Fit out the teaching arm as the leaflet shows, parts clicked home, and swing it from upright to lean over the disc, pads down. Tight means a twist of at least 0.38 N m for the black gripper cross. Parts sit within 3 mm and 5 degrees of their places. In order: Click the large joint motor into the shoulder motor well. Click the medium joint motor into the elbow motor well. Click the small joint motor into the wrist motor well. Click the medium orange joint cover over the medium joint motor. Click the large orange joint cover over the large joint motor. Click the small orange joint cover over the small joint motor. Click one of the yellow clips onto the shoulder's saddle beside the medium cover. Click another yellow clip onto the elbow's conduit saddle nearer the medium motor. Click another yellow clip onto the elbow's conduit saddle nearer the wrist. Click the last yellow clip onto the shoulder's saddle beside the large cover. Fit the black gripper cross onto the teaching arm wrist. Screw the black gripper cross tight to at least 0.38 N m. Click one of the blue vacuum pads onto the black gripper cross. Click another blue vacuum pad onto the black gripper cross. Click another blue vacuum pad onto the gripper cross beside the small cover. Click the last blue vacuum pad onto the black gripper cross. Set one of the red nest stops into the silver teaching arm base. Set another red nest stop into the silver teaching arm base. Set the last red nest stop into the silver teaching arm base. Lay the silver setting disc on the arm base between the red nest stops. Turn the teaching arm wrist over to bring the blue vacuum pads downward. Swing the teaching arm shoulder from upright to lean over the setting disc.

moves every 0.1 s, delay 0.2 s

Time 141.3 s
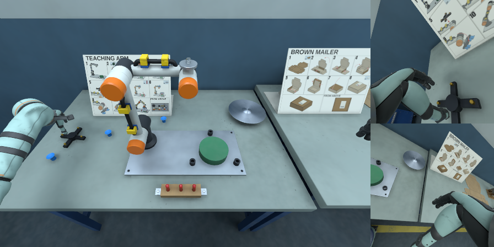C546 R587556290481594472553534578081t513490603i518589604m503590605e617502216 L369622359491600504552508415056t513495604i517427605m503426605e389590263 E500536

L500503499
hold
L500498499
L500499499
L500505500499499501500
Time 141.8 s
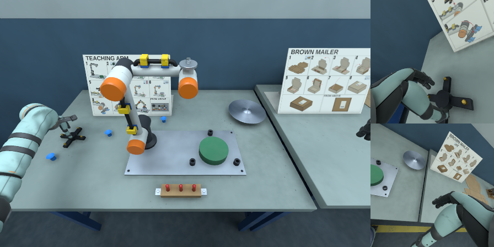C546 R587556290481594472553534578081t513490603i518589604m503590605e617502216 L369629359500600502561501421056t513495604i517427605m503426605e391591266 E500536

L500511500497499501500
L500512500
L500511499t500497500i500503500m500503500
L500506499t500495500i500505500m500505500
L500502499t500495500i500505500m500505500
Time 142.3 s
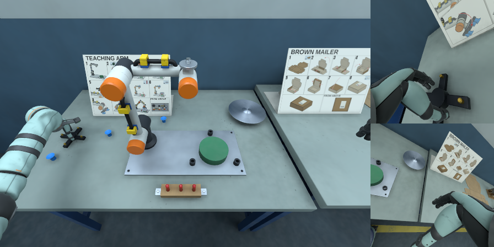C546 R587556290481594472553534578081t513490603i518589604m503590605e617502216 L368634359499600499562500422056t513495604i517427605m503426605e393591267 E500536

Lt500495500i500505500m500505500
L501500499t500496500i500505500m500505500
Lt500496500i500505500m500505500
Lt500496500i500505500m501500500
Lt500496500i500505500m500499500
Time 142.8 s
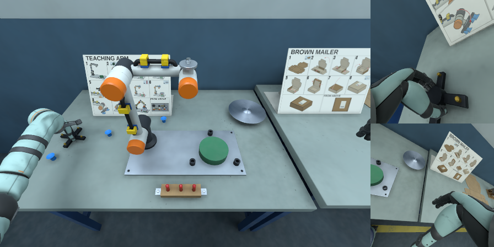C546 R587556290481594472553534578081t513490603i518589604m503590605e617502216 L368636359499600499562500422042t513488605i517435605m503433605e394592267 E500536

Lt499500500i500501500m500501500
Lt500492499i500505499m500504499
Lt501483497i500511498m500507499
L500496499t502481496i500512498m500507499
L501485498501501499500
L503472497502504498500t501481495i500513497m500509498
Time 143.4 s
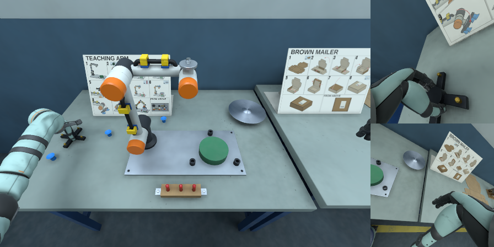C546 R587556290481594472553534578081t513490603i518589604m503590605e617502216 L368636359499600499562500422036t513485604i517438605m504435605e394592267 E500536

L510462493504508496500t501481496
L518456488506511494500t501479494i500515496
L522455485507513492500t501476493i500516495m500510497
L525455484508514492500t502473492i500517495m500511497
L526455484507514492500
